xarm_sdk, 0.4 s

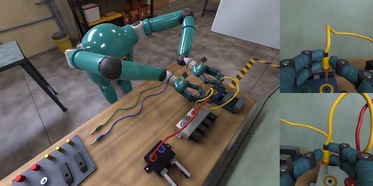R 695 74 116, 99 9 -7, 9 -99 7, 7, tips 0 -14 144, 12 10 146, -12 11 146. L 698 221 119, 99 -10 -7, -10 -99 -8, 7, tips 0 12 144, 12 -12 145, -12 -13 146. Base. Camera 787 -375 586, -52 42 -75, 68 73 -6
right.set_servo_cartesian([695.2, 74.5, 115.8, 134.9, -84.5, 50.2])
right.set_gripper_position(48)
right.move_thumb(0.0, -13.8, 144.3)
right.move_index(11.5, 9.7, 145.6)
right.move_middle(-11.5, 11.2, 145.9)
left.set_servo_cartesian([698.2, 220.5, 119.1, -131.7, -84.2, -53.9])
left.set_gripper_position(49)
left.move_thumb(0.0, 11.8, 144.2)
left.move_index(11.5, -12.1, 145.4)
left.move_middle(-11.5, -13.0, 146.1)
base.move(0.0, 0.0, 0.0)

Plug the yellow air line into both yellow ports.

right.set_servo_cartesian([695.3, 64.7, 106.9, 144.1, -84.2, 41.0])
right.set_gripper_position(0)
right.move_thumb(0.0, 14.1, 128.3)
right.move_index(11.5, -10.9, 135.4)
right.move_middle(-11.5, -11.6, 134.6)
left.set_servo_cartesian([696.7, 220.4, 107.3, -122.2, -84.6, -63.8])
left.set_gripper_position(0)
left.move_thumb(0.0, -16.2, 127.1)
left.move_index(11.5, 9.3, 134.9)
left.move_middle(-11.5, 10.5, 134.3)
base.move(0.1, 0.0, 0.0)
